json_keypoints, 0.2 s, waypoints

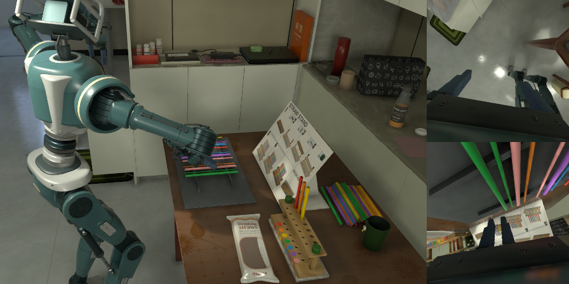R 452 -293 846, 65 -40 -65, 62 77 14, 14. L 353 441 1096, 0 0 -100, 0 -100 0, 110. Base. Camera -463 -1267 1766, 58 63 -52, 75 -66 4
{"right": {"points": [373.7, -244.6, 923.5, 441.0, -306.1, 843.6, 462.0, -279.9, 848.3]}, "left": {"points": [352.9, 440.5, 1216.0, 353.0, 375.6, 1095.9, 352.9, 505.6, 1096.0]}, "base": [0.0, 0.0, 0.000]}

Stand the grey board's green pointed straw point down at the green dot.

{"right": {"points": [375.3, -224.8, 908.8, 445.2, -285.7, 830.7, 462.8, -256.6, 831.2]}, "left": {"points": [352.9, 440.5, 1215.9, 352.9, 375.5, 1095.9, 352.9, 505.5, 1095.9]}, "base": [-0.1, -0.1, 0.000]}
